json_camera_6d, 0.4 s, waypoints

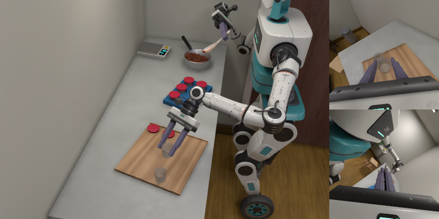R 316 -376 1739, -1 77 -64, -71 -46 -54, 3. L 5 162 1350, -50 86 5, -72 -45 54, 51. Base. Camera 1091, 1 -78 -63
{"right": {"position": [0.316, -0.376, 1.739], "rotation": [0.706, -0.450, -0.546, -0.708, -0.457, -0.539], "gripper": 0.003}, "left": {"position": [0.005, 0.162, 1.350], "rotation": [-0.484, -0.237, -0.842, -0.717, -0.445, 0.537], "gripper": 0.051}, "base": [0.000, 0.000, 0.000]}

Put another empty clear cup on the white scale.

{"right": {"position": [0.315, -0.376, 1.739], "rotation": [0.707, -0.450, -0.546, -0.708, -0.457, -0.539], "gripper": 0.000}, "left": {"position": [0.005, 0.162, 1.350], "rotation": [-0.483, -0.237, -0.843, -0.717, -0.445, 0.537], "gripper": 0.049}, "base": [0.000, 0.000, -0.002]}
